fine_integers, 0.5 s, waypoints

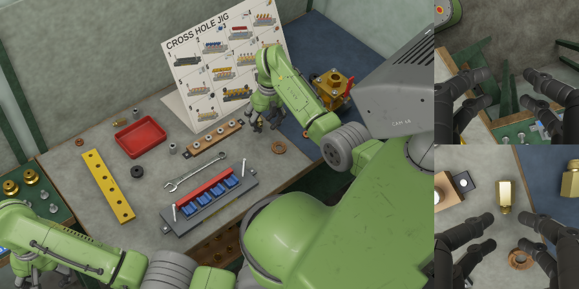R 574 -249 43, 0 0 -100, -35 -94 0, 27, tips 18 -22 146, 18 21 147, -18 21 147, -18 -21 146. L 476 486 134, 0 0 -100, 40 92 0, 35, tips 18 26 147, 18 -25 146, -18 -26 146, -18 25 146. Base. Camera -101 474 1210, 48 -38 -79, -62 -79 1
57442,-24894,4283,30913,-5589,-58,2661,1808,-2157,14648,1842,2104,14674,-1842,2147,14683,-1842,-2094,14641,47640,48650,13378,-6352,-30746,25,3540,1820,2600,14662,1842,-2540,14629,-1842,-2552,14626,-1842,2472,14613,0,0,0

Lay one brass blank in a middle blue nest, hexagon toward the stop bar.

57442,-24894,1883,30910,-5600,-66,2563,1901,-2099,14659,1842,2082,14681,-1842,2137,14688,-1842,-2126,14650,47628,48627,13385,-6352,-30746,28,3514,1819,2653,14654,1842,-2605,14626,-1842,-2530,14626,-1842,2502,14621,49,49,1
